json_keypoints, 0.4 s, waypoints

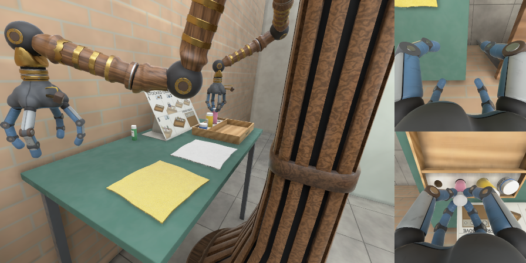R 443 -516 141, 0 1 -100, 70 71 0, 29, tips 0 -24 179, 24 0 180, 0 25 178, -25 1 179. L 580 419 161, 0 0 -100, -70 71 0, 130, tips 0 75 179, 74 0 179, 0 -75 179, -74 0 179. Base. Camera -61 654 378, 46 -83 -31, -87 -49 4
{"right": {"points": [442.9, -516.2, 260.5, 425.8, -533.0, 140.4, 460.1, -498.2, 140.6], "thumb": [0.0, -23.5, 179.1], "index": [23.7, 0.3, 179.7], "middle": [0.4, 24.9, 178.4], "ring": [-24.7, 0.5, 179.3]}, "left": {"points": [579.8, 418.5, 280.6, 526.9, 472.3, 160.9, 632.5, 365.9, 160.3], "thumb": [0.0, 74.9, 178.8], "index": [74.0, 0.0, 179.2], "middle": [0.0, -74.6, 179.0], "ring": [-74.0, 0.0, 179.2]}, "base": [0.0, 0.0, 0.000]}

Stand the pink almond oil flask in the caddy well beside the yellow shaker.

{"right": {"points": [442.3, -515.5, 238.2, 430.4, -527.5, 118.2, 454.5, -503.0, 118.3], "thumb": [0.0, -7.9, 170.9], "index": [-0.3, -0.3, 166.5], "middle": [0.3, 4.8, 167.4], "ring": [-2.2, -1.6, 167.3]}, "left": {"points": [579.6, 419.0, 280.6, 526.6, 472.5, 160.9, 632.3, 366.0, 160.4], "thumb": [0.0, 74.7, 179.5], "index": [74.4, 0.0, 179.2], "middle": [0.0, -74.3, 179.0], "ring": [-74.4, 0.0, 179.2]}, "base": [0.1, 0.0, 0.000]}
